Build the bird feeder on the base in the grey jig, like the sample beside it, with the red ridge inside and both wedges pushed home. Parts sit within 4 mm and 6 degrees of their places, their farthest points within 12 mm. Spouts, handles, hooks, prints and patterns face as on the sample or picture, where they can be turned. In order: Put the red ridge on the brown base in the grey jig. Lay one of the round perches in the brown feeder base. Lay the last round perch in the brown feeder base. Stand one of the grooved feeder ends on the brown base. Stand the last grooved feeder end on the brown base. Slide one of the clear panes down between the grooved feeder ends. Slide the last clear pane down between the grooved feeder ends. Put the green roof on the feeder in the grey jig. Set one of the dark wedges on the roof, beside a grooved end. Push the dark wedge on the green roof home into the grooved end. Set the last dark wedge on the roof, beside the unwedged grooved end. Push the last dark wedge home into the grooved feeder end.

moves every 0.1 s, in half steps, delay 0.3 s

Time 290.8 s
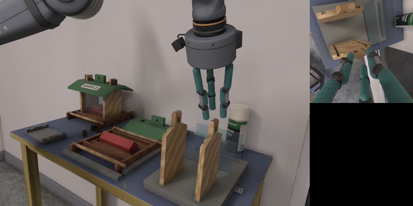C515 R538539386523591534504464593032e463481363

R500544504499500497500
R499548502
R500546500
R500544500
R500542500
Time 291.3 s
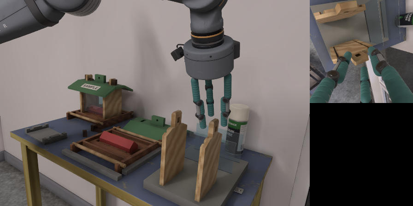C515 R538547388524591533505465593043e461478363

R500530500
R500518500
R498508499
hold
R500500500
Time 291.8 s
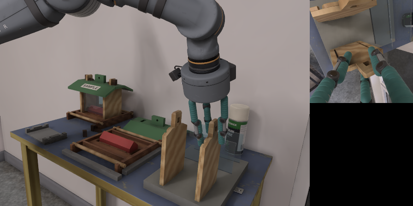C515 R538557387524591533505465593043e462480363

hold
R500500500500500500468
R500500500
hold
hold
hold
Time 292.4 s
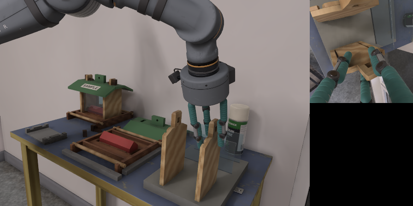C515 R538558387525591533505465593040e462480363

hold
hold
hold
hold
R500494500
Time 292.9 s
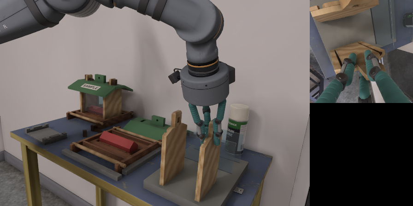C515 R538558387525591533505465593022e462480363

R500484500
R500468500
R500456500
R492444498
R482436494
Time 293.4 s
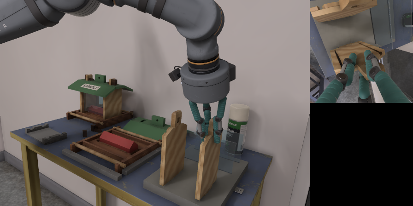C515 R538555387525591533505465593021e461479363

R465432489
R449432484e453442481
R433432479501500503500
R425432474
R421432476
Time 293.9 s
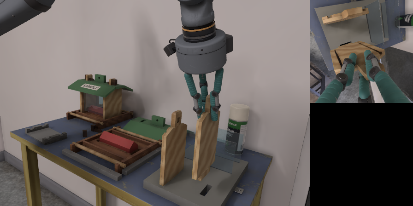C515 R533540386525591533505465593021e457471363

R420434478
R420440485
R424450495
R430468517
R433488539
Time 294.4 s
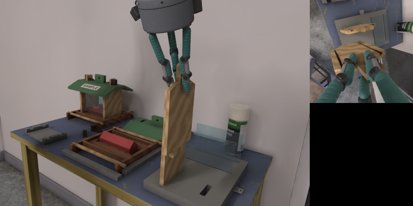C515 R512522379525591533505465593021e437454358

R436506565
R439518580
R443524585
R449528586
R462532587
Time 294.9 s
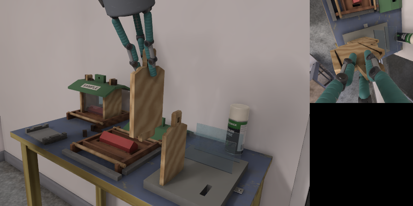C515 R494517389525591533505464593021e419445361

R479538587
R495544590
R507548590
R510552589
R511552588
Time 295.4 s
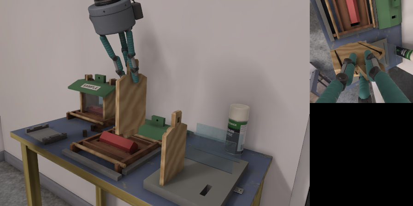C515 R484526412524591533505465593021e411443371

R511550576
R509550559
R506546536
R502540520
R502528508
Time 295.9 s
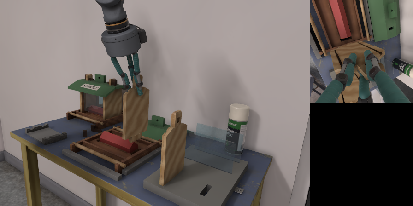C515 R486540435523591533505465593021e421447387

R501516503
R501508498
hold
hold
hold
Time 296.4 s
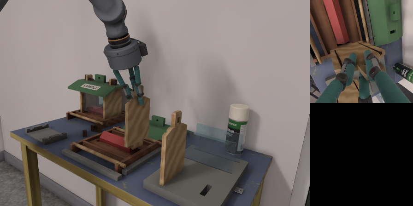C515 R487549440524591534505464593021e426449392

R499502502
R498508503
R495516504
R494520506
R495520504
R496520502
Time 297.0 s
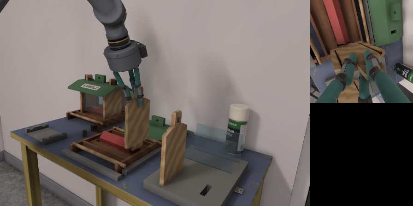C515 R487550440524591534505464593021e426450392

R500522500
R501522498
R500526500
R501538503
R502544504
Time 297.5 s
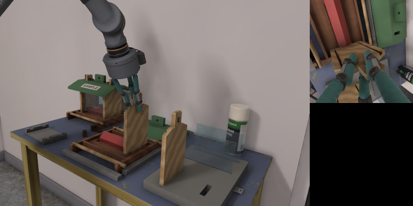C515 R486555441524591534505464593021e429451394

R502544504
R501538503
R502540501
R502540501
R502540501499500502500
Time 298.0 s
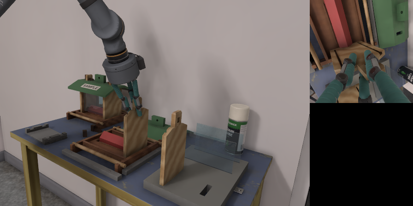C515 R486559441525591534505464593021e431453395

hold
hold
R502542501
hold
R502544501
R502546501
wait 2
R502540501
R502534501
R500522500
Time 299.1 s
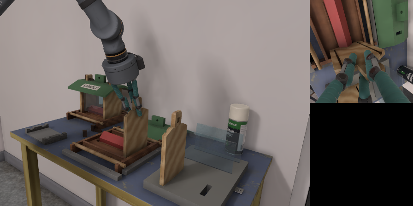C515 R486559441525591534505464593021e431453395

R500512500
R500506500
R500500500
hold
hold
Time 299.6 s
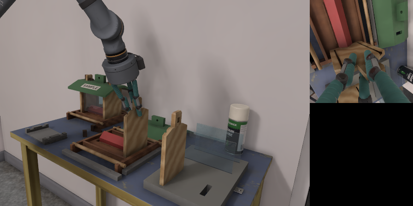C515 R486559441525591534505464593021e430453394

hold
R500500500499500502518
hold
hold
hold
hold
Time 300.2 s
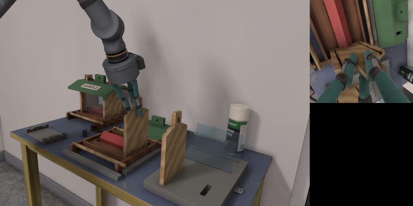C515 R486559441525591534505464593022e430452394

hold
R500496500
R498488499
R497474501
R499460502
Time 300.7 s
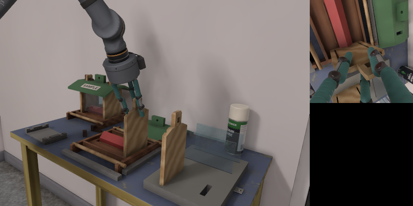C515 R486558441524591534505464593039e430452394

R500446500
R502436501
R503432499
R502432497
R508438491499500502500
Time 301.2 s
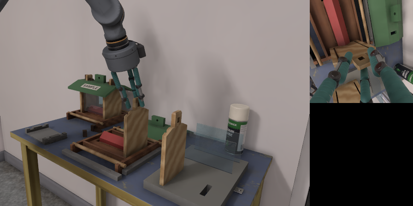C515 R486546441524591534505464593039e424448392

R518450478495500504500
R533470459492500505500
R548488442489500507500
R559502428487500511500
R565512422486498512500
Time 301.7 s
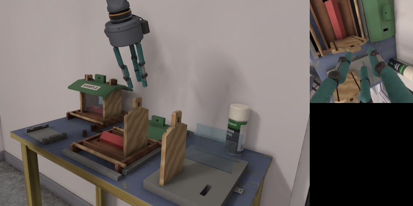C515 R488532437523592531506466594039e420447390

R566520420483500513500
R565526422480500514500
R562526427481500512500
R556522438482500510500
R546516450485500510500
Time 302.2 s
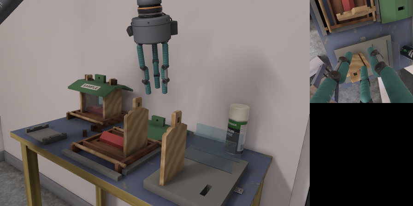C515 R504534417512598518508481598039e437455387

R530512469490500506500
R516508484495500501500
R505500496
R500498500498500499500
hold
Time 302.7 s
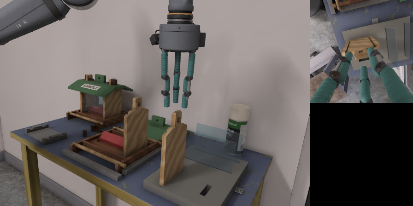C515 R516539403503600505509495599039e457474387

hold
R501508503500500500504
R501520503
R500534504501500498500
R499544502
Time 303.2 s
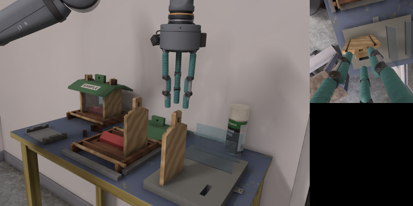C515 R517539403503600504509496599039e458475387

R499548502
R500546500
R500544500
R501540498
R501530498
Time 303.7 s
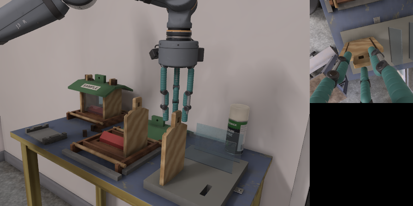C515 R516550404504600504509495599043e457474387

R501520498
R500510500
hold
hold
R500500500500500500468
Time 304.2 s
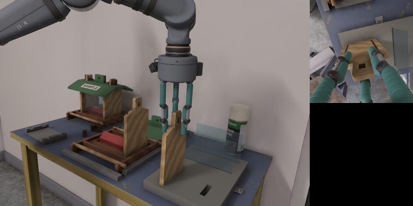C515 R517558403504600504509495599043e457475387

hold
hold
hold
hold
hold
hold
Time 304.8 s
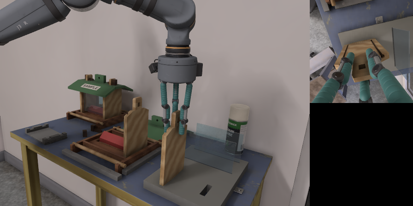C515 R517558404504600504509495599027e457475388

hold
R500498500
R500492500
R500482500
R500468500
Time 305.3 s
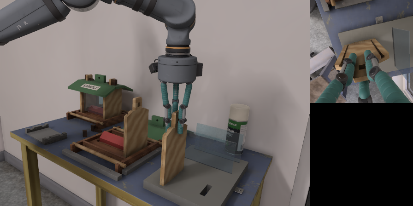C515 R517558404504600504509495599021e457475387

R497456501
R492450502498494499500
R482448503498484499500
R465456507497470501500
R451466508497456501500
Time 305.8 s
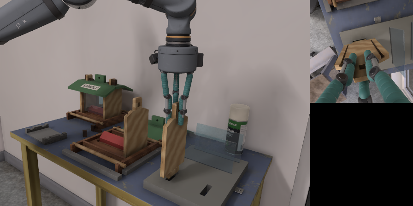C515 R516550404504600504509495600021e456473387

R437476509497446501500
R428482511497440501500
R426484512497436501500e446456489
R425484514496436502500e447462487
R427484513496436502500
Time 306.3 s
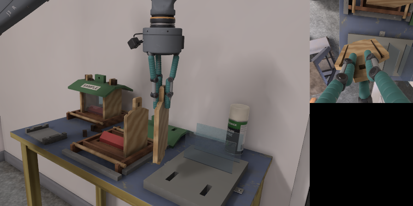C515 R504541406504600503471498596021e447462387

R430484517496436502500
R430488524496436502500
R432492532498436503500
R435494538498436503500
R438496542498436503500
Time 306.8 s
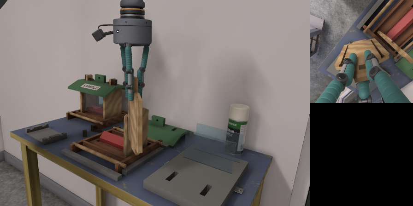C515 R484537410503600502422501562021e431451384

R438498547498436503500
R439498548498436503500
R444498548499436502500
R447500550499436502500
R457504556498436503500
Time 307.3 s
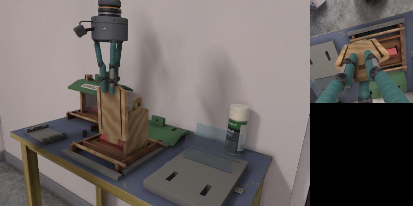C515 R467536421501600500400501506021e421447387

R470506563498436503500
R482508570501436503500
R488510575501436503500
R493510575501436503500
R495512576501436503500
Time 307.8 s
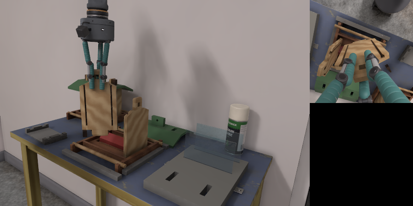C515 R455536436499600498415499447021e417447394

R495512576501436503500
R494512573501438503500
R495518564501446503500
R496524551502456501500
R500530532502470501500
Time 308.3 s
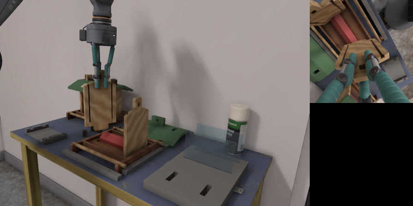C515 R453539457497600497461496408021e421454411

R500530519502484501500
R500524507502494501500
R500516500
R499508497
hold
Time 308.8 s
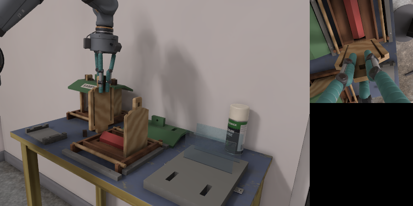C515 R452547467497600496490496401021e423460422

R500500500
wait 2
R501502498
R502508497
R502516492
R502520492501498498500
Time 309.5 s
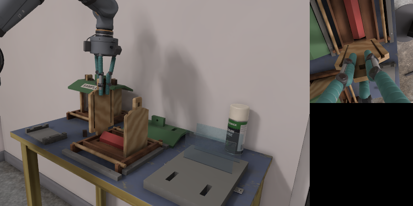C515 R452548467497600496490496401021e424461422

R502520492
R501520494
R501520498
R500522500
R500526500
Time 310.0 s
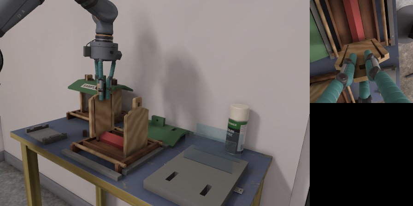C515 R453553465498600497491496401021e424461421

R500534500
R502540501
R502542501499500502500
R502536501
R500536500
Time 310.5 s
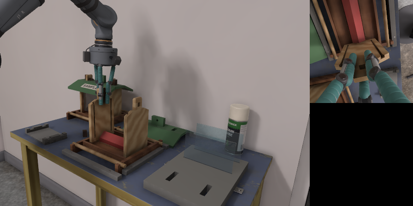C515 R453558465498600497491497400021e425462421

hold
hold
R500528500
R500518500
R500508500
R500502500
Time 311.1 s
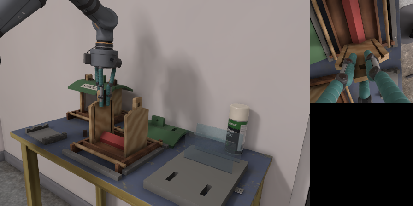C515 R453559465497600497491497400021e426464422

R500500500
hold
hold
R500500500500500500518
hold
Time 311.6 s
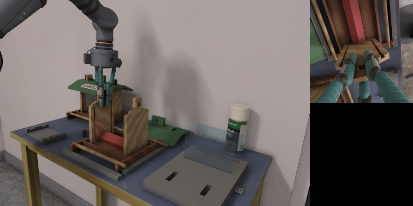C515 R453559465497600497491497400021e425463422

R500498500
hold
hold
hold
R502496501
R500488500
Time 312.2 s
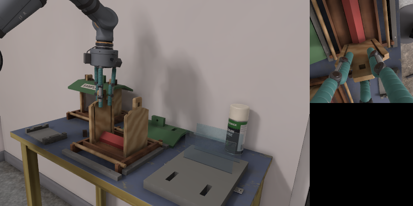C515 R453559465497600497491497400039e425463422

R500476500
R500460500
R500444500
R500434500
R503432499498502499500
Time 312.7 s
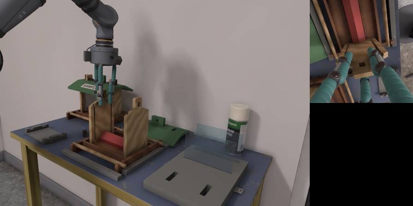C515 R453556465497600497491497400039e425462421

R506434497
R518446492498506499500
R541464482499512495500
R563482472498518492500
R581498464497524489500
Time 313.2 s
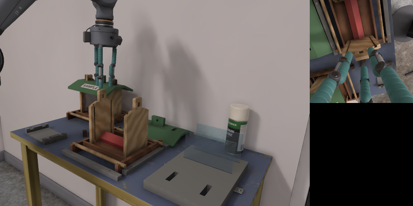C515 R454538465498600497490497401039e422458419

R592510462499528486500
R598514460499532483500
R601516462500536481500
R603520468502540478500
R603524471504542474500
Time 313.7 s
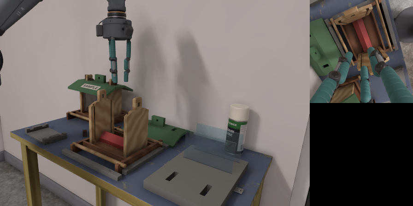C515 R474535456507600496468498405039e430460416

R601524474506544474500
R603524475509546473500
R602526477510546471500e535536495
R601530478513546470500
R601534483516546470500
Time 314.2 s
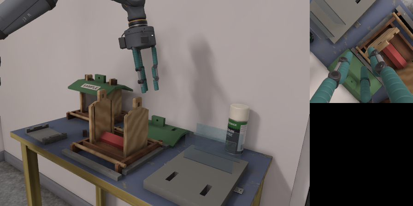C515 R499540448523597492438508422039e438466416

R601538486517548468500
R599542489520548466500
R598542491523548465500
R599542489526546464500
R594540490527542467500
